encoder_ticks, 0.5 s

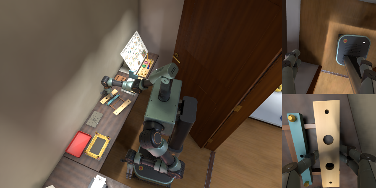R joints 37 7 47 6 -83 21, 595 -309 25, 0 0 -100, 90 -44 0, 40, tips 0 -29 145, 12 29 146, -12 29 146. L joints -43 8 126 1 -83 97, 187 282 7, 0 9 -100, 3 -100 -9, 126, tips 0 75 145, 12 -74 147, -12 -74 147. Torso joints 863. Base. Camera 32 626 1513, 14 -57 -81, -97 -26 1
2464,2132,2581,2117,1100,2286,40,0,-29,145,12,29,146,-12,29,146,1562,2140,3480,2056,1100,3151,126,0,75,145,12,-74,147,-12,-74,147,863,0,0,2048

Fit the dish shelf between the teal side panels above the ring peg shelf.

2445,2141,2739,2126,961,2298,25,0,-7,138,12,11,141,-12,12,142,1562,2140,3480,2056,1101,3151,126,0,75,145,12,-74,147,-12,-74,147,863,0,0,2048
